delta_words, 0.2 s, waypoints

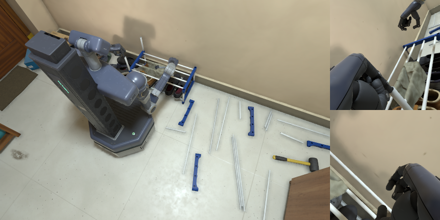R -7 1212 1068, 6 94 34, 17 -34 92, 18, tips 17 24 106, 17 70 107, 6 44 74, -10 40 66, -22 39 59. L -406 1178 1167, 46 89 -2, -88 45 -14, 0, tips 21 -44 80, 18 -45 124, 7 -43 74, -10 -40 66, -22 -38 60. Base. Camera 1586, -5 88 48, 100 5 0

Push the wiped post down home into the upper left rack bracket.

R right 0i500500500m500500500r500500499l500500500 L right 1 down 14 tipleft 1t501500500i500506497m500500500r500500500l500500501 B500500500
